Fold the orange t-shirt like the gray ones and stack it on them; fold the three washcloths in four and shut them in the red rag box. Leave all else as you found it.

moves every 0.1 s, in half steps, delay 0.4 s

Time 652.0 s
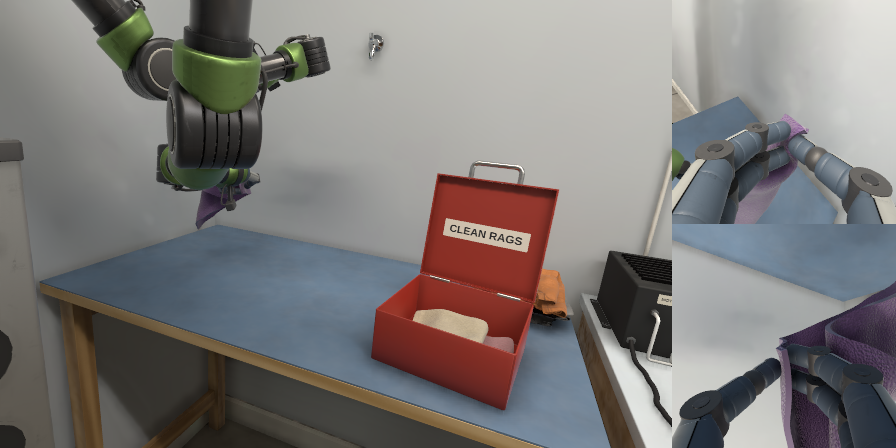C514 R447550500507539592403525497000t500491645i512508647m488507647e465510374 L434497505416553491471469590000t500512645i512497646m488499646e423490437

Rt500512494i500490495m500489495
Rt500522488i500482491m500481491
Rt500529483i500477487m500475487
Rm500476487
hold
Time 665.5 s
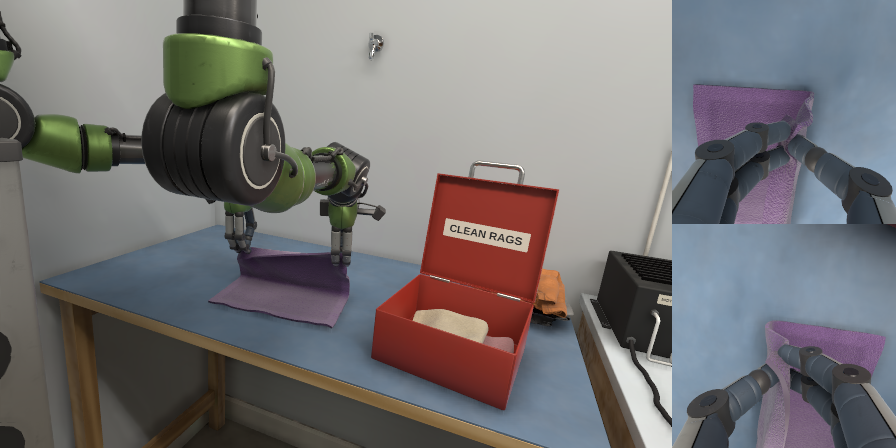C514 R509578450506597523496523403000t500494645i512504647m488504648e473513341 L454580467506600505527494596000t500511645i512497646m488499646e377513396

R486558444516504497500 L484544452499502503500
R490554456515504495500 L489542463
R493546468513502496500 L493542477499502503500
R497538479512502497500 L497540488
R499530485 L499538498498500501500
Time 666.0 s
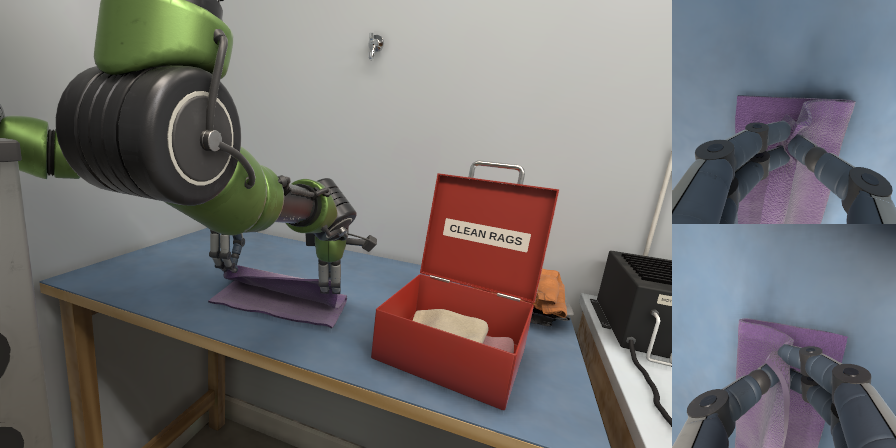C514 R505588436508593535495535407000t500494645i512504647m488504648e466510328 L450588455504600504528495596000t500511645i512497646m488499646e370513393

R500522491 L499532503
R500512496 L499522503
hold
hold
R499500498
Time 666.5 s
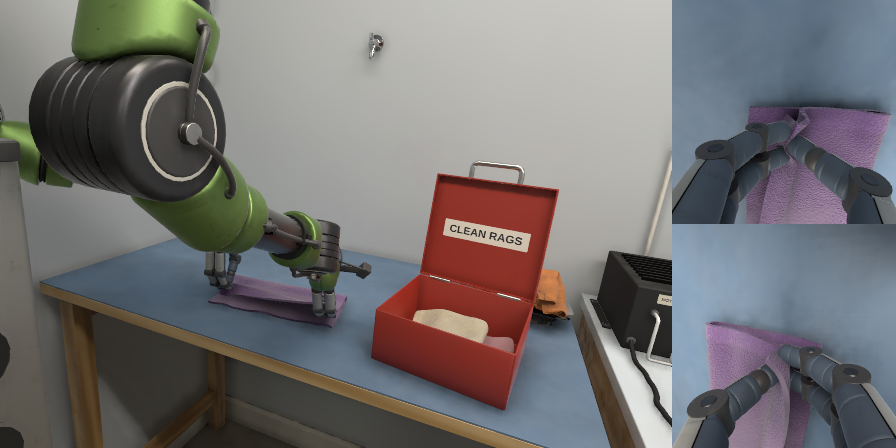C514 R504596432510591541494542409000t500494645i512504647m488504648e465509326 L449596452503600503529496596000t500511645i512497646m488499646e371513393

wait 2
R499496498t500525485i500480489m500477488 L496502497t500477488m500518490
R499494498t500514491i500490493m500488492 Lt500486493i500507495m500507495
R497490495t500492498i500511499m500511499 L497500493t500505499i500488500m500487500
R497488490t500481500i500520500m500524499 L496500491t500518501i500481501m500475501
R496486487t500474502i500527501m500524500 L496500491t500522501i500477501m500476500
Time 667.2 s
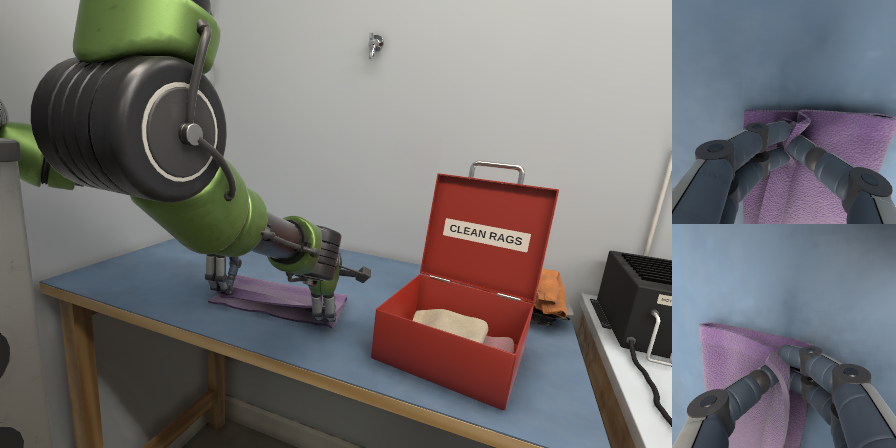C514 R504597432510590541494542409000t500494645i512504647m488504648e465509326 L449597452503600503529496596000t500511644i512497646m488499646e371513393

R494486483t500478502m500520500 L497498490i500479501m500478501
R493488481t500489501i500511500m500509500 L497498490t500507500i500488500m500489500
R492488479t500497500i500503500 L497498490i500495500m500495500
R493488477t500501500 L497496490
R493486477 L498492492
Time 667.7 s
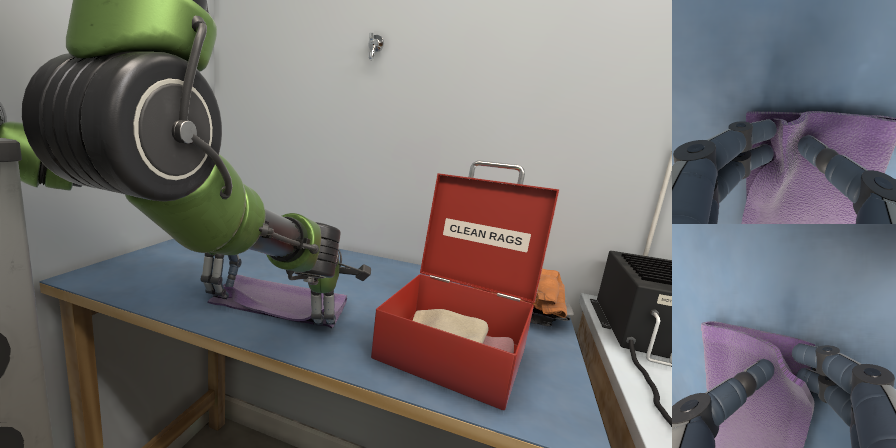C514 R504595430510590541494542409033t500475645i512524647m488524647e464508324 L448597451503600503529496596033t500528645i512478646m488477646e370513393

R493480477 L498484492
R493474477 L497476495
R493460481 L498460496
R495446485 L499444498
R497428488 L499428498
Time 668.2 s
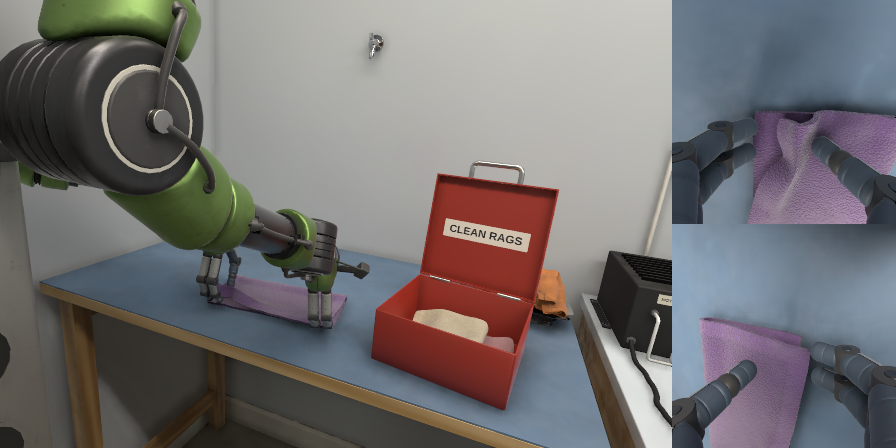C514 R503593426510590541494542409044t500469646i512530647m488530647e461506320 L448597450503600503529496596045t500532645i512470646m488470646e369513392

R498420492 L499420498
R497438495 L499436498
R498464496
hold
hold
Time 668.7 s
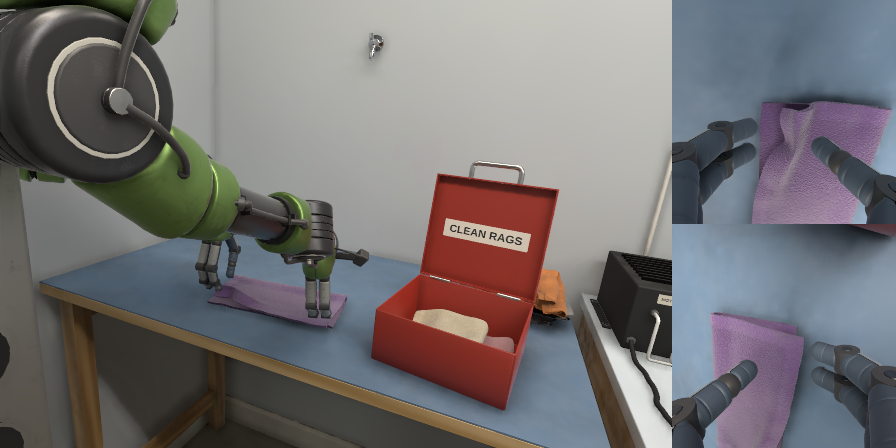C514 R502583423510590541494542409044t500469646i512530647m488530647e457503315 L448587449503600503529496596045t500532645i512470646m488470646e366513391

hold
hold
hold
hold
R498500501
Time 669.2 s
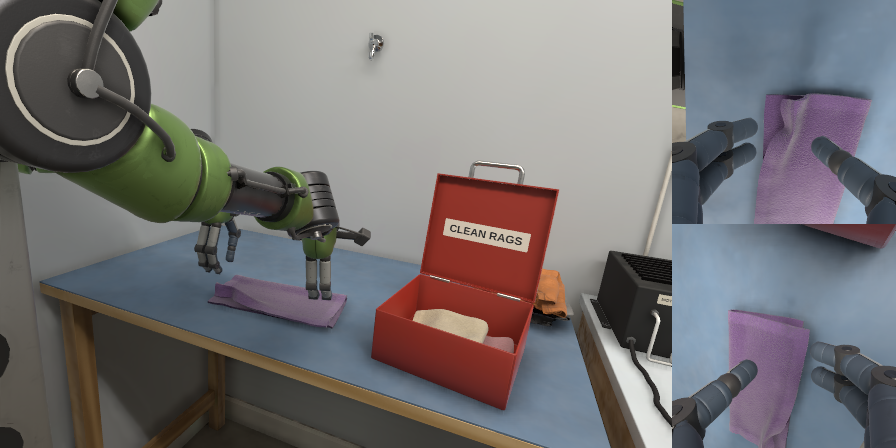C514 R502577422510590541494542409044t500469646i512530647m488530647e456502313 L448581449503600503529496596045t500532645i512470646m488470646e366512391

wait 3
R497498504499496498500t500496500i500504500m500504500 L499500503t500505500i500495500m500495500
R495496507496490497500 L501502506499500498500t500511500i500488500m500489500
R493496512495484498500 L502502508i500489500
R492496515495482498500 L502504508496500497500
R492496515494480496500 L504506509496500497500
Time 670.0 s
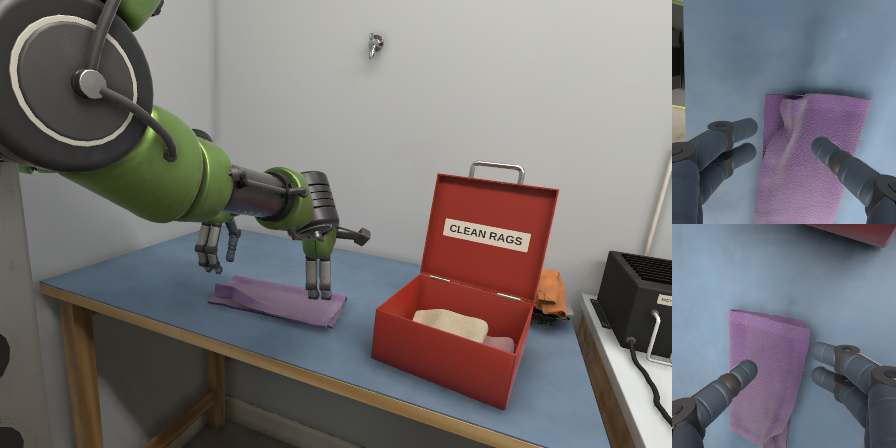C514 R502577423510590541494542409044t500469646i512530647m488530647e457503313 L448581449503600503529496596045t500532645i512470646m488470646e366513391

R491496513494478496500 L504506509496500495500
R490494516492476497500 L503506510
R490496516492474497500 L503506510497500495500
R488496517492472497500 L503508512497502495500
R488496517491472495500 L503508512496502495500
